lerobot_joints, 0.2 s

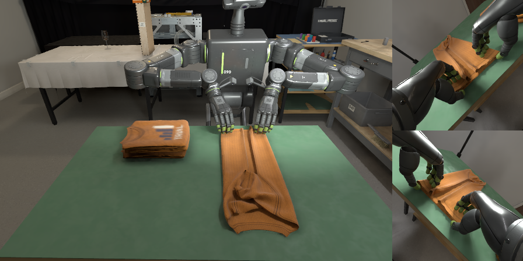R joints 91 45 -96 138 -150 73 -94, 418 -61 19, 14 15 -98, 93 31 18, 31, tips 14 24 124, 21 70 125, 4 70 125, -13 69 122, -28 71 110. L joints 82 46 -87 139 30 -76 80, 419 67 18, 14 -15 -98, -93 31 -18, 30, tips 15 -25 124, 21 -70 125, 4 -70 125, -12 -68 122, -28 -70 109. Torso joints 180. Base. Camera 1265 -152 510, -86 -4 -51, -3 100 -2
{"right_j1.pos": 91.2, "right_j2.pos": 44.7, "right_j3.pos": -96.3, "right_j4.pos": 138.3, "right_j5.pos": -149.9, "right_j6.pos": 72.5, "right_j7.pos": -93.7, "right_grip.pos": 32, "right_thumb_x.pos": 14.1, "right_thumb_y.pos": 24.2, "right_thumb_z.pos": 124.2, "right_index_x.pos": 21.1, "right_index_y.pos": 69.5, "right_index_z.pos": 125.1, "right_middle_x.pos": 3.6, "right_middle_y.pos": 70.3, "right_middle_z.pos": 125.0, "right_ring_x.pos": -12.7, "right_ring_y.pos": 69.0, "right_ring_z.pos": 122.0, "right_little_x.pos": -27.6, "right_little_y.pos": 71.0, "right_little_z.pos": 109.6, "left_j1.pos": 81.9, "left_j2.pos": 46.0, "left_j3.pos": -86.6, "left_j4.pos": 138.6, "left_j5.pos": 29.8, "left_j6.pos": -75.8, "left_j7.pos": 79.8, "left_grip.pos": 31, "left_thumb_x.pos": 14.6, "left_thumb_y.pos": -24.8, "left_thumb_z.pos": 123.9, "left_index_x.pos": 20.9, "left_index_y.pos": -69.5, "left_index_z.pos": 125.2, "left_middle_x.pos": 3.9, "left_middle_y.pos": -69.7, "left_middle_z.pos": 125.4, "left_ring_x.pos": -12.4, "left_ring_y.pos": -68.4, "left_ring_z.pos": 121.7, "left_little_x.pos": -27.9, "left_little_y.pos": -70.2, "left_little_z.pos": 109.3, "t1.pos": 180.1, "forward.pos": 0.0, "left.pos": 0.0, "turn_left.pos": 0.0}

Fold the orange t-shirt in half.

{"right_j1.pos": 90.7, "right_j2.pos": 44.5, "right_j3.pos": -96.7, "right_j4.pos": 138.2, "right_j5.pos": -151.7, "right_j6.pos": 72.7, "right_j7.pos": -93.5, "right_grip.pos": 5, "right_thumb_x.pos": 16.8, "right_thumb_y.pos": 47.0, "right_thumb_z.pos": 117.6, "right_index_x.pos": 20.6, "right_index_y.pos": 58.8, "right_index_z.pos": 122.6, "right_middle_x.pos": 4.6, "right_middle_y.pos": 64.2, "right_middle_z.pos": 123.4, "right_ring_x.pos": -12.7, "right_ring_y.pos": 65.8, "right_ring_z.pos": 122.0, "right_little_x.pos": -27.0, "right_little_y.pos": 66.8, "right_little_z.pos": 109.5, "left_j1.pos": 81.2, "left_j2.pos": 46.0, "left_j3.pos": -87.0, "left_j4.pos": 138.4, "left_j5.pos": 28.0, "left_j6.pos": -75.4, "left_j7.pos": 80.0, "left_grip.pos": 9, "left_thumb_x.pos": 16.6, "left_thumb_y.pos": -43.5, "left_thumb_z.pos": 118.9, "left_index_x.pos": 20.9, "left_index_y.pos": -60.3, "left_index_z.pos": 123.2, "left_middle_x.pos": 3.9, "left_middle_y.pos": -64.5, "left_middle_z.pos": 123.8, "left_ring_x.pos": -12.4, "left_ring_y.pos": -65.2, "left_ring_z.pos": 121.6, "left_little_x.pos": -27.8, "left_little_y.pos": -67.0, "left_little_z.pos": 109.2, "t1.pos": 179.6, "forward.pos": 0.0, "left.pos": 0.0, "turn_left.pos": 0.0}
